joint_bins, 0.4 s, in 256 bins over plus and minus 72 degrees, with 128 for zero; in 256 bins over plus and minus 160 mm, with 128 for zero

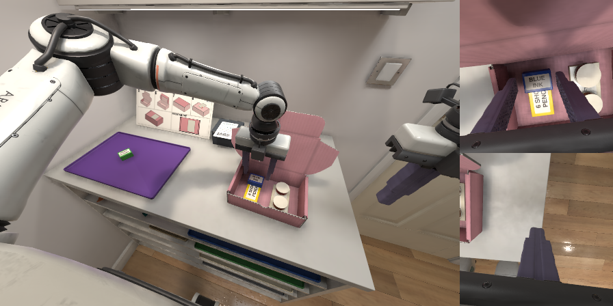R joints 108 55 -93 108 103 -98 58, 426 -252 147, 0 0 -100, -6 -100 0, 0. L joints 110 16 -112 94 101 -70 70, 483 35 63, 14 -1 -99, -7 -100 0, 62. Torso joints 326. Base. Head 17 43. Camera 150 25 450, 70 22 -68, 30 -95 0

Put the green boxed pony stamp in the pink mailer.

128 128 128 128 128 128 128 0 138 155 126 145 130 124 117 124 129 128 128 128 128 128
